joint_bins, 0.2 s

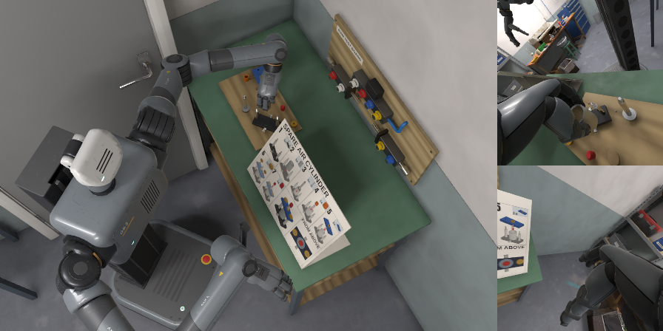R joints 71 47 -59 112 -130 90 -105, 505 2 295, 0 0 -100, 100 0 0, 96, tips 17 -13 122, 29 106 124, 6 107 125, -18 107 121. L joints -31 60 34 80 100 -101 -110, 220 628 125, 1 1 -100, -19 98 1, 30, tips 16 -23 123, 26 -70 125, 6 -70 125, -14 -43 56. Torso joints 730. Camera 621 -265 1745, -20 35 -91, 91 41 -4

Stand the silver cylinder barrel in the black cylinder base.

128 127 128 127 128 128 128 255 128 128 128 128 128 128 128 128 128 128 128 128 131 146 101 136 137 128 103 41 128 129 128 128 128 128 128 127 128 128 128 128 128
